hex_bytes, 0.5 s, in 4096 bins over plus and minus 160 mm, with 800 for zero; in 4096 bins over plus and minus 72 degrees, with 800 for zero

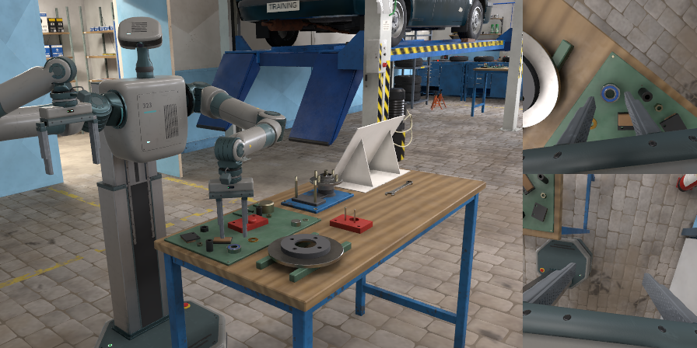R -532 324 1332, 0 100 0, -67 0 -75, 128. L -100 563 1384, 0 100 0, -100 0 -6, 56. Base. Camera 621, -1 27 96, 100 3 0

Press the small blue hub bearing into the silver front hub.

8008008008008008000008078099AE80080C8008FE800800800
